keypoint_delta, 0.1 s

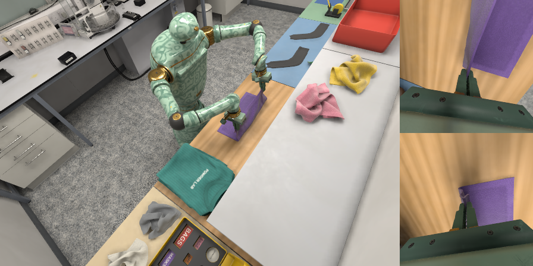R 99 960 669, 14 99 -10, -81 17 56, 4. L 296 947 954, 21 97 -15, -77 25 58, 3. Base. Camera 1054, -10 82 56, 99 12 0

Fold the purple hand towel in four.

R478509516504499498511499492 L469513521521494486513493492 B500500500
